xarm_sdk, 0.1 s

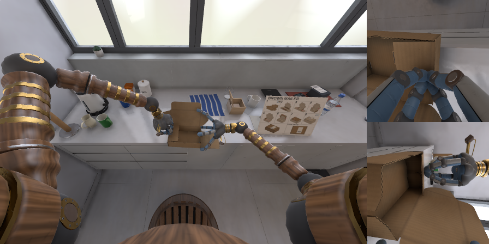R 590 -102 124, 4 98 -17, 72 9 69, 195, tips 0 -136 159, 137 0 162, 0 139 161, -136 -1 162. L 598 101 91, 0 -26 -97, -67 71 -19, 0, tips 0 8 179, 10 -1 179, 1 -10 179, -9 -1 179. Base. Head 0 52. Camera 109 0 827, 62 0 -78, 0 -100 0
right.set_servo_cartesian([589.7, -102.4, 124.2, 104.2, -44.7, 167.6])
right.set_gripper_position(850)
right.move_thumb(0.0, -136.5, 158.7)
right.move_index(137.1, 0.0, 162.1)
right.move_middle(-0.4, 138.5, 161.3)
right.move_ring(-136.3, -0.6, 162.5)
left.set_servo_cartesian([597.8, 101.0, 91.5, -168.8, -10.4, -138.7])
left.set_gripper_position(0)
left.move_thumb(0.0, 8.0, 178.5)
left.move_index(9.8, -0.6, 179.2)
left.move_middle(0.6, -9.7, 179.4)
left.move_ring(-9.2, -1.1, 178.7)
base.move(0.0, 0.0, 0.0)
head.move(0.0, 51.6)

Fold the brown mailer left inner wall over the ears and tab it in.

right.set_servo_cartesian([588.3, -120.5, 125.7, 104.2, -45.1, 167.6])
right.move_thumb(0.0, -134.9, 160.2)
right.move_index(133.6, 0.0, 164.6)
right.move_middle(-0.4, 136.5, 163.3)
right.move_ring(-132.8, 0.4, 165.0)
left.set_servo_cartesian([596.4, 100.2, 80.3, -169.2, -10.6, -138.6])
left.move_thumb(0.0, -17.8, 160.6)
left.move_index(-28.4, -0.4, 150.0)
left.move_middle(0.4, 29.3, 149.2)
left.move_ring(28.0, 0.6, 149.8)
